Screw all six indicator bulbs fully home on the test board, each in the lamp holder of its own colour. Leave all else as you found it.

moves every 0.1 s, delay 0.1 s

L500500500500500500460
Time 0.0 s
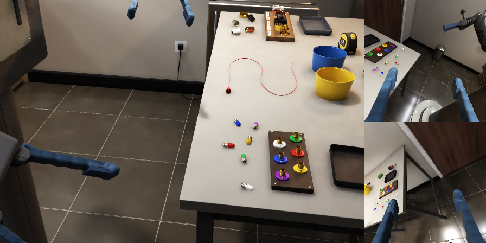C532 R472596342580560509479542412124e350600323 L490578488502549413402484488124e429546604

L504501495496499503460
L510502486490497508460
L520504473482494515500
L528506462475491521500
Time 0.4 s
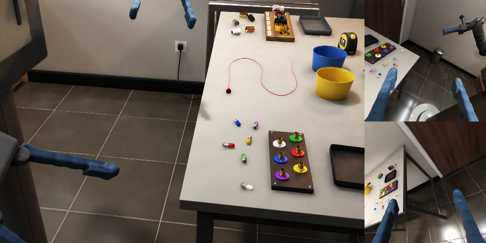C532 R472596342580560509479542412124e350600323 L492579485501543410403477488122e431547604

L536509453471486527460
L543511447470481533460
L547513445472477537460
L548515446476474539467
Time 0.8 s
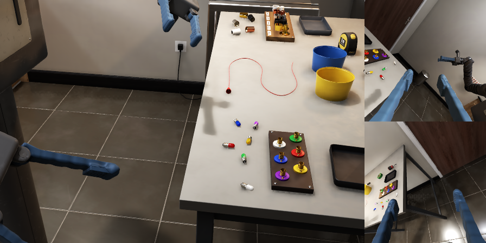C532 R472596342580560509478542412124e350600323 L506582466510510401424436486033e449568597

L547516453481472539500
L544516461486471538500
L540517470491471535500
L536518477495472532500e531517473
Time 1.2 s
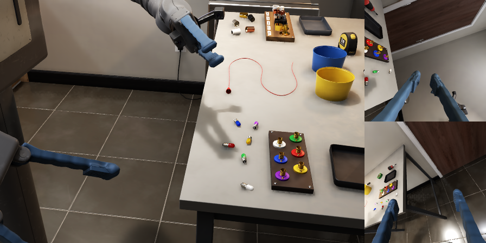C532 R472596342580560509478542412124e350599322 L519587452535502406461410483024e459580589

L531520483501474529500e533510471
L527522487506475527500e536505468
L523523489511477525500e541496465
L521523490515479524500
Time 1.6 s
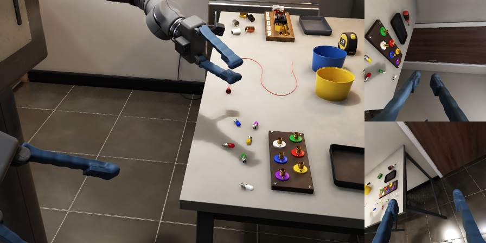C532 R472596342580560509478542412124e350599322 L530594446558520421501403476024e470584579

L518523492519481524500
L516522494523482524500
L514521497527482524500
L513519499530482524500
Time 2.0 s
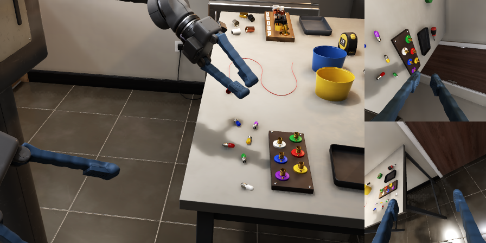C532 R472596342580560509478542412124e350599322 L537602443564553444534415459024e485580564

L511517500532481524500
L508515502534480523500
L505512503534479521500
L503509505533478519500
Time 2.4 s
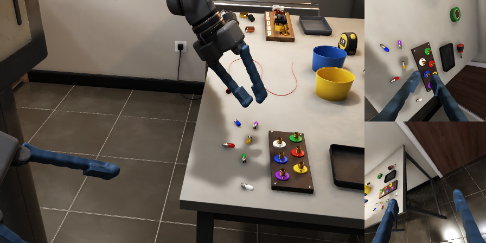C532 R472596342580560509478542412124e350599322 L540609443551585490567453443024e501562532

L502507506531478517500
L500505507530477514500
L498503507527478511500
L497501507525478508500
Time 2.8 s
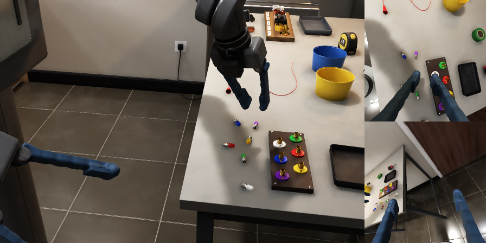C532 R472596342580560509478542412124e350599322 L541611445532588534587486453024e502548504

L497500507521481506500
L497499506516484504500
L498499504510489502500
L499499503
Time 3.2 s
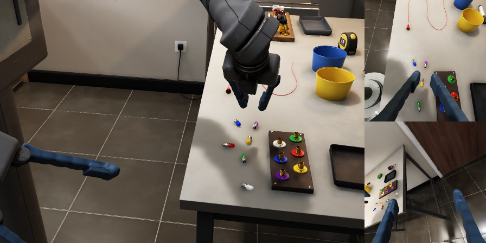C532 R472596342580560509478542412124e350599322 L540611447519580556595499469024e498544488

hold
hold
hold
L500502500
L500511500500501500500
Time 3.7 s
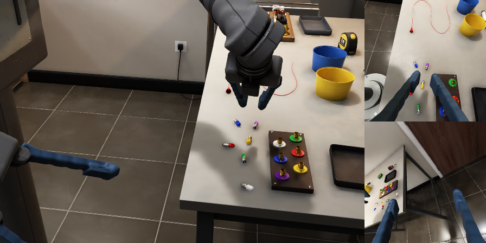C532 R472596342580560509479542412124e350600323 L540611447517579559596500472024e497544485

L501523500500503500500
L501534501501504500500
L501538501500505500500
L501538500500505500500
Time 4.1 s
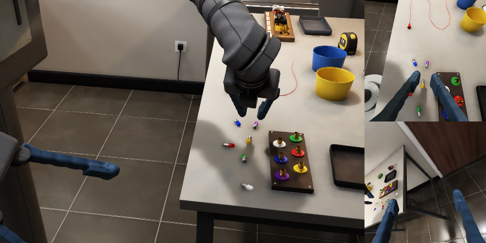C532 R472596342580560509479542412124e350600323 L540619448519579559595500469024e498548485

L501534500500504500500
L501528500
L500522500
L500516500
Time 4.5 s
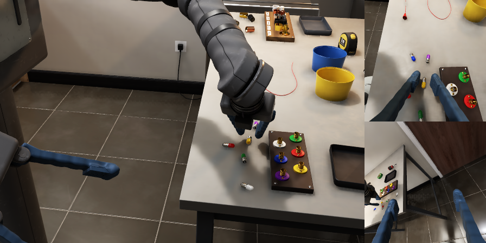C532 R472596342580560509479542412124e350600323 L540631448521578558594501465024e498558485

L500512500
L500508500
L500506500
hold
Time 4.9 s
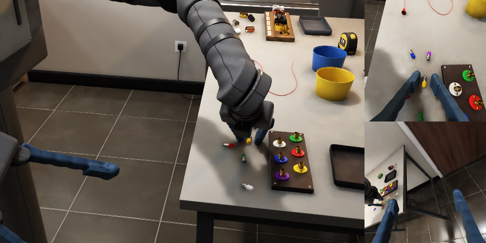C532 R472596342580560509479542412124e350600323 L540634448522578558594500465024e498560485

hold
L500503500500501500490
L500503500500501500490
L500503500500500500490
hold
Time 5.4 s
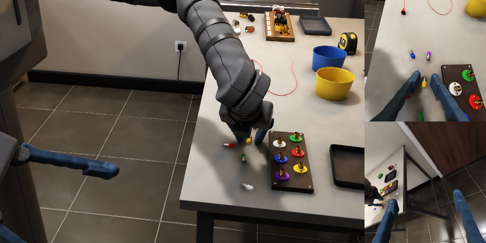C532 R472596342580560509479542412124e350600323 L540634447522579558593500464014e498561485

L500502501500500500494
hold
hold
hold
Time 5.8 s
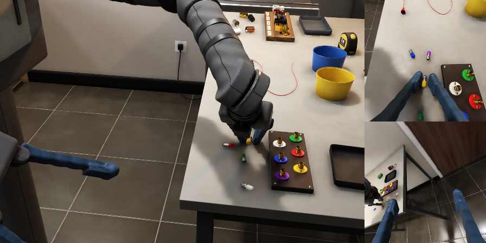C532 R472596342580560509479542412124e350600323 L540635447522579558593500464014e498561485

hold
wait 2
L502493498
L505485494499498498500
L510477485493491487500
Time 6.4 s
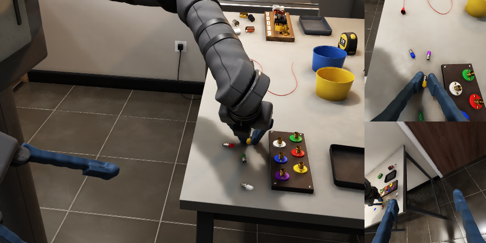C532 R472596342580560509479542412124e350600323 L540634447522579558593500464009e498560485

L514476478486483475500
L518480474478475465500
L519484473472471461500
L519488473467469461500e504486515
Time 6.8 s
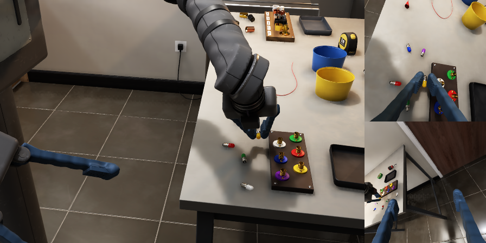C532 R472596342580560509479542412124e350600323 L545627441532580551595473482009e498554484

L518490473463469462500
L517493474460469465500
L516494475457469467500
L516496475454470471500
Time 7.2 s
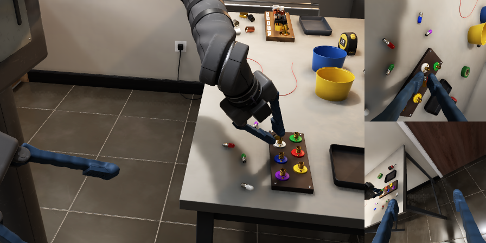C532 R472596342580560509479542412124e350600323 L551623431553578532570438535009e499550489

L516497476452472473500
L515499476451474477500
L514501477452477481500
L512505480459482486500
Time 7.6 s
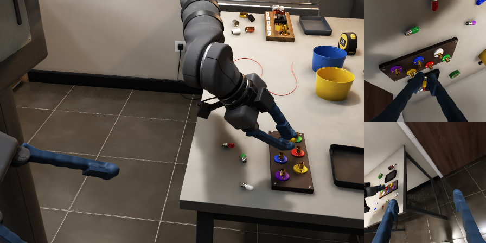C532 R472596342580560509479542412124e350600323 L556622423570571511530457585009e500551495

L510508485468487490500
L506507491481493494500
L503504496
L501501499
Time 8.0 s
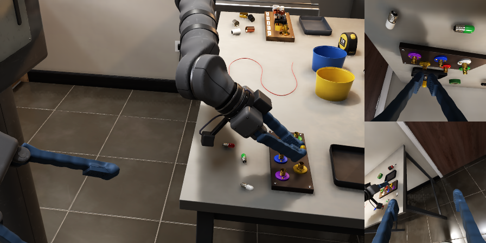C532 R472596342580560509479542412124e350600323 L560624417578563496509494599009e501558498

hold
hold
L500504500499499501500
L500508500
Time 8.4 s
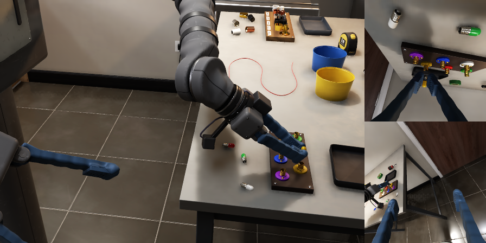C532 R472596342580560509479542412124e350600323 L560624416579562495509496600009e501558499

L500510500
L500508500
L500506500
L500504500500500500513
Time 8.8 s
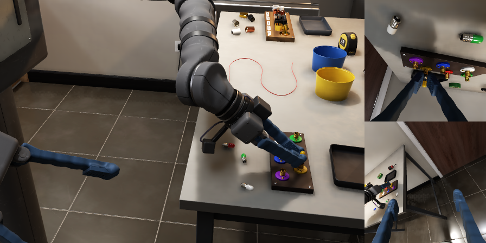C532 R472596342580560509479542412124e350600323 L560627416578562495508497600009e501560498

hold
hold
hold
hold
